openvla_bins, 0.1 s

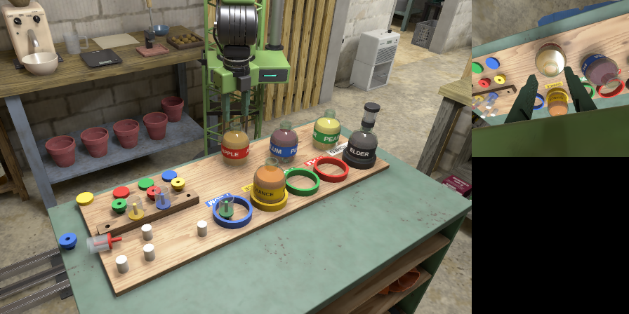R -1 -111 988, -2 82 57, 84 -30 45, 49. Base. Camera 638, 2 -82 -58

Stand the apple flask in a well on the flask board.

128 133 132 128 128 129 121 128 128 128
